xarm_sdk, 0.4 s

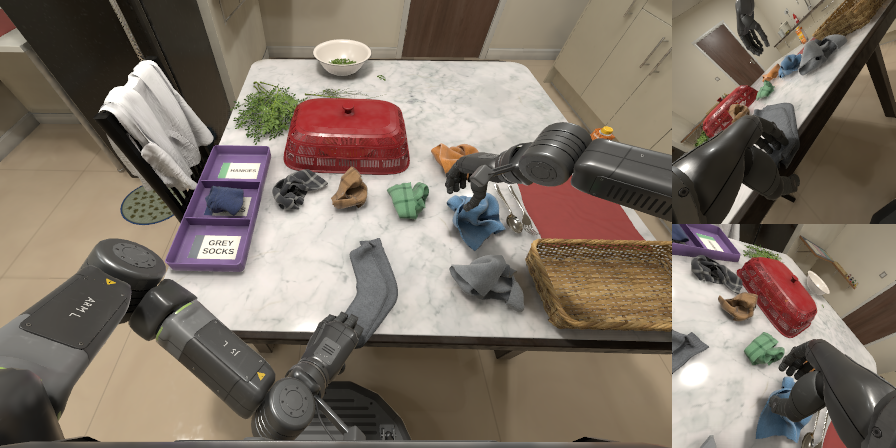R 512 -273 161, 0 0 -100, 94 34 0, 40, tips 15 20 124, 21 74 125, 4 74 125, -12 75 122, -28 77 109. L 238 -22 7, 26 -15 -95, -81 50 -30, 47, tips 15 -16 124, 21 -78 125, 4 -78 125, -13 -78 121, -28 -80 110. Base. Head 0 52. Camera 76 -1 644, 60 0 -80, 0 -100 0
right.set_servo_cartesian([512.3, -272.9, 160.8, -180.0, 0.1, 109.9])
right.set_gripper_position(350)
right.move_thumb(14.5, 19.5, 124.3)
right.move_index(21.1, 73.8, 125.2)
right.move_middle(3.9, 74.4, 125.1)
right.move_ring(-12.3, 74.9, 121.8)
right.move_little(-28.0, 76.9, 109.5)
left.set_servo_cartesian([237.9, -22.5, 6.9, -162.7, 0.3, -121.6])
left.set_gripper_position(418)
left.move_thumb(14.7, -15.8, 124.2)
left.move_index(20.9, -77.6, 125.4)
left.move_middle(4.2, -78.4, 124.9)
left.move_ring(-12.7, -78.3, 121.4)
left.move_little(-27.5, -80.2, 109.7)
base.move(0.0, 0.0, 0.0)
head.move(0.0, 51.9)

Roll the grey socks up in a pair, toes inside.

right.set_servo_cartesian([511.8, -272.9, 161.0, -179.9, 0.2, 109.9])
right.set_gripper_position(352)
right.move_thumb(14.7, 19.9, 124.3)
right.move_index(21.1, 73.9, 125.1)
right.move_middle(3.9, 74.5, 125.1)
right.move_ring(-12.3, 75.0, 121.7)
right.move_little(-27.9, 76.3, 109.4)
left.set_servo_cartesian([239.1, -23.2, -6.8, -148.3, 0.2, -121.6])
left.set_gripper_position(417)
left.move_thumb(14.9, -16.3, 124.2)
left.move_index(21.0, -77.7, 125.4)
left.move_middle(4.7, -77.6, 126.1)
left.move_ring(-12.7, -78.5, 121.4)
left.move_little(-27.4, -79.5, 109.6)
base.move(-0.2, 0.1, 0.0)
head.move(-0.1, 51.8)
